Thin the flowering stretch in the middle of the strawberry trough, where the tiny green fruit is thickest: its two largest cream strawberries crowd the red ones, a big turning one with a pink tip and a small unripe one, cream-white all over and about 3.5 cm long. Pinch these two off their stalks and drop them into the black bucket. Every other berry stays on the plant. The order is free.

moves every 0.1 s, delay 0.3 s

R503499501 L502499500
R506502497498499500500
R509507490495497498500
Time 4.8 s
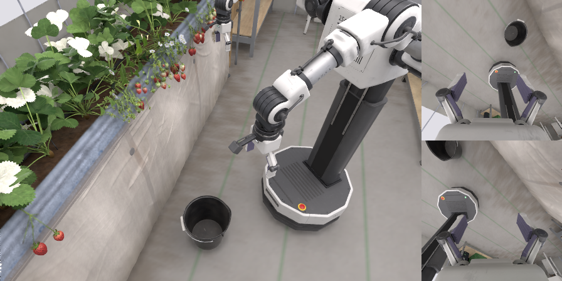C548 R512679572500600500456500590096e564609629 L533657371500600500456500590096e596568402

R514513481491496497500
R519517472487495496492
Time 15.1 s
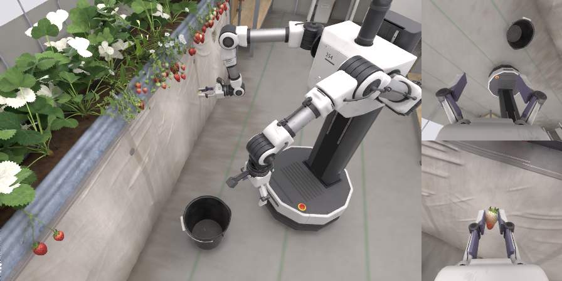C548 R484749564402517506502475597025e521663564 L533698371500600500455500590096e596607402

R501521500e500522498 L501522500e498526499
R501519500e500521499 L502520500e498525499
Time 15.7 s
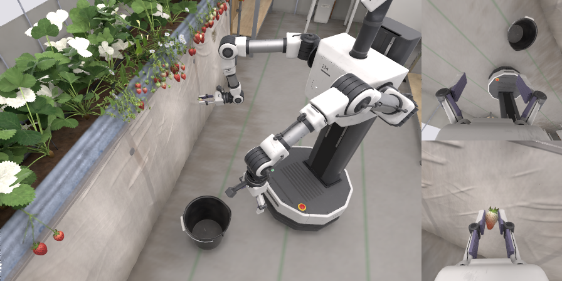C548 R484762564402517506501475597025e521676563 L533712371500600500455500590096e596621402

R501518499e500520499 L501519500e498524499
R501519499e500521499 L502520499e499525499
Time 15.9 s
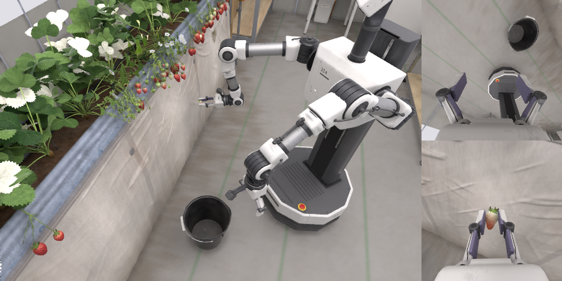C548 R484767564402517506502475597025e521681563 L533716371500600500455500590096e596625402

R501521500e500523498 L502522499e498526499
R501521500e500523498 L502522500e498526499
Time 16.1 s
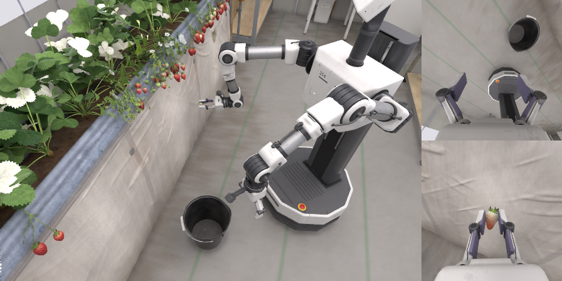C548 R484771564402517506502475597025e521685563 L533720371500600500455500590096e596630402

R501521500e500523498 L501522500e498526499
R501519500e500521499 L501520500e498525499
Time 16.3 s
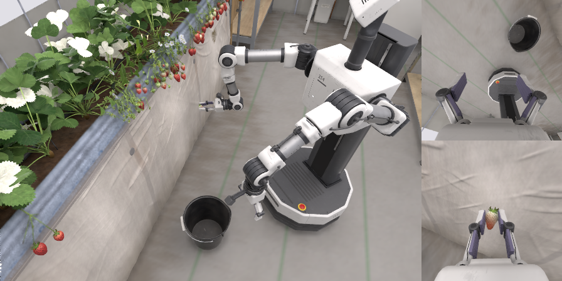C548 R484775564402517506501475597025e521689564 L533725371500600500455500590096e596634402

R501520500e500521499 L501520500e498525499
R501520500e500522498 L502521500e498525499
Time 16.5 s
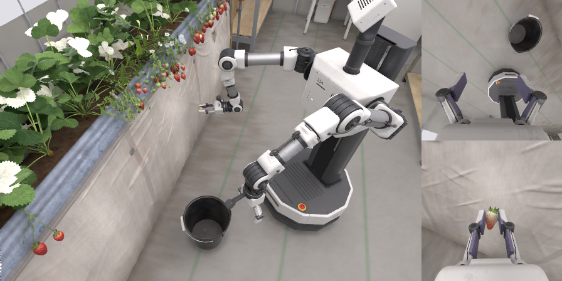C548 R484780564402517506502475597025e521694563 L533730371500600500455500590096e596639402

R501519500e500521498 L501520500e498524499
R501518500e500520498 L501518500e498523499
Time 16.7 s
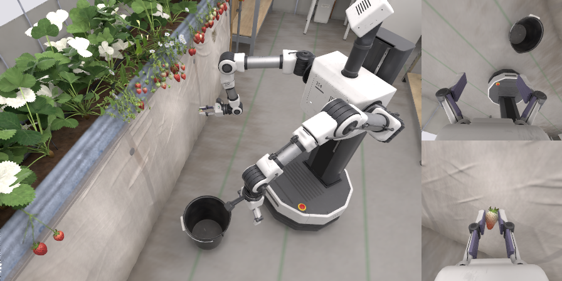C548 R484785564402517506502475597025e521699563 L533734371500600500455500590096e596643402

R501517499e500519499 L501518500e499523499
R501517499e500519500 L502518499e499524499
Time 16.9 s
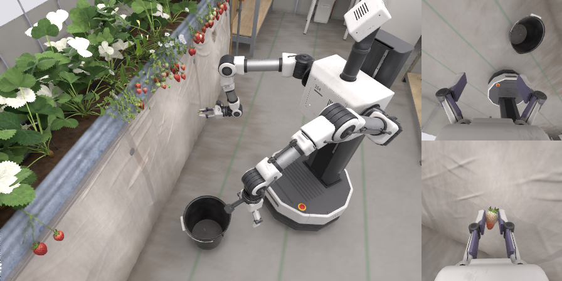C548 R484789564402517506501475597025e521703563 L533738371500600500455500590096e596648402

R501515500e500517502 L502516499e500523499
R501512500e500514502 L501512500e499520500
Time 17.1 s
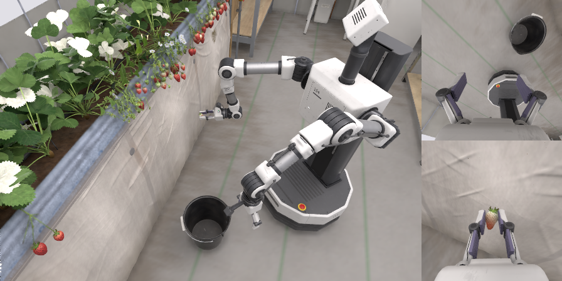C548 R484793564402517506502475597025e521707563 L533743371500600500455500590096e596652402

R501509500e500511500 L501509500e499515500
R500505500e500507498 L501506500e498510499
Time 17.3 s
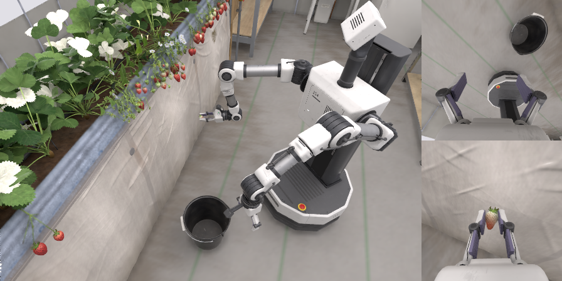C548 R484797564402517506501475597025e521711564 L533747371500600500455500590096e596656402

Re500504498
hold
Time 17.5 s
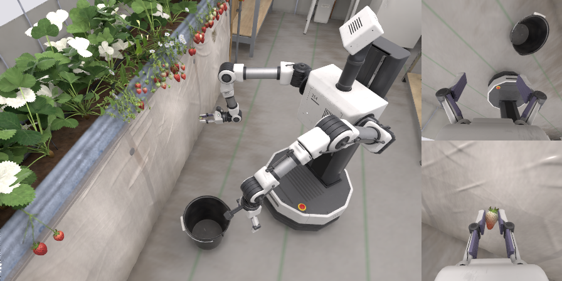C548 R484800564402517506502475597025e521714565 L533749371500600500455500590096e596660402

hold
hold
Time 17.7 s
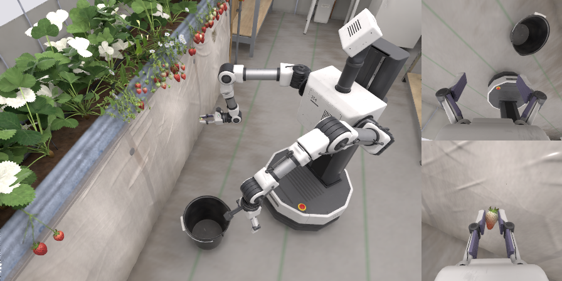C548 R484802564402517506502475597025e521715565 L533751371500600500455500590096e596661402

R502503489500498499500
R502508477500497498500
R503513464500495496500
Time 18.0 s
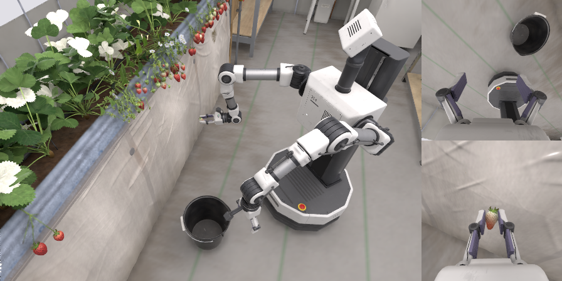C548 R484802564402517506502475597025e521716565 L533751371500600500455500590096e596662402

R503516455499493495500
R504518449499492494500
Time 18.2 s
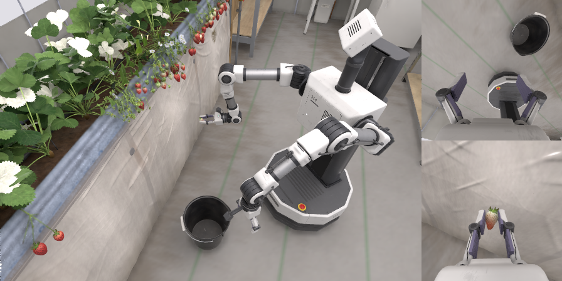C548 R484802563402517505500475597025e521716563 L533751371500600500455500590096e596662402

R504518448499492494500
R504519446499492494500
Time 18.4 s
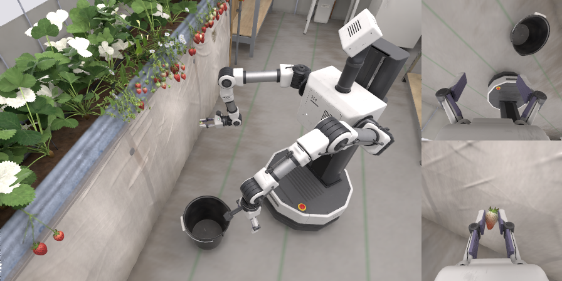C548 R484805556402520502497475597025e520717556 L533751371500600500455500590096e596662402

R503519447499492494500
R503518447499491494500
